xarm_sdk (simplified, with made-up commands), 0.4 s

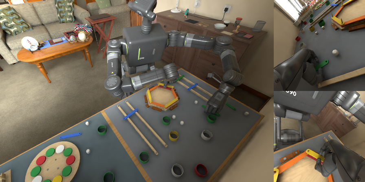R 376 39 37, -6 -7 -100, -73 68 0, 5, tips 17 33 107, 18 59 108, 7 45 65, -10 43 57, -22 41 52. L 619 201 -4, 0 0 -100, -43 90 0, 11, tips 18 -28 106, 17 -66 107, 6 -43 74, -10 -40 66, -22 -39 60. Base. Camera 940 -332 637, -68 20 -70, 31 95 -3
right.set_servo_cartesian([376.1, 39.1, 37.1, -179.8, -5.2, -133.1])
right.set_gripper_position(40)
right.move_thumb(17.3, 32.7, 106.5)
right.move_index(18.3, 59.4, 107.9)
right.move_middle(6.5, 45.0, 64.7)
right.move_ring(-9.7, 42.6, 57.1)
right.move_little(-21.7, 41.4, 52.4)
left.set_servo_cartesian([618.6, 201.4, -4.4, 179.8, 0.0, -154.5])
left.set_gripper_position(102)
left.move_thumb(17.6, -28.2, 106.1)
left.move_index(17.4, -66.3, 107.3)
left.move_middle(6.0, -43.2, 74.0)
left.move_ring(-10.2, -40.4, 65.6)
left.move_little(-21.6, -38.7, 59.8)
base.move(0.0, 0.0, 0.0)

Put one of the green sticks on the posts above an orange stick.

right.set_servo_cartesian([376.4, 39.4, 27.2, -179.6, -4.3, -133.6])
right.set_gripper_position(0)
right.move_thumb(17.1, 35.9, 104.2)
right.move_index(19.1, 54.9, 105.8)
right.move_middle(6.5, 45.1, 64.8)
right.move_ring(-9.8, 42.3, 57.3)
right.move_little(-21.0, 40.6, 53.1)
left.set_servo_cartesian([618.1, 202.3, -5.8, 179.8, 0.0, -154.6])
left.set_gripper_position(58)
left.move_thumb(17.4, -31.2, 106.7)
left.move_index(17.5, -61.1, 108.4)
left.move_middle(5.7, -43.5, 74.0)
left.move_ring(-10.3, -40.7, 65.1)
left.move_little(-21.3, -38.6, 59.8)
base.move(-0.1, 0.1, 0.0)
